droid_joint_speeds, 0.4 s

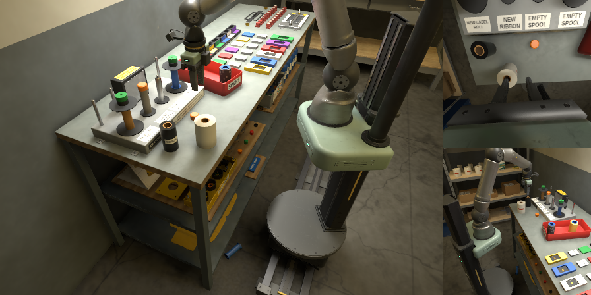R joints 19 18 24 102 -9 62 33, 520 11 1073, 0 0 -100, -42 -91 0, 37. Torso joints 535. Base. Camera 461 861 1546, -1 -74 -67, -100 3 -1

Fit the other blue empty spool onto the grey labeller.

[0.00, -0.01, 0.00, 0.01, 0.00, 0.00, 0.00, 0.67, 0.000, -0.106, -0.210, 0.626]
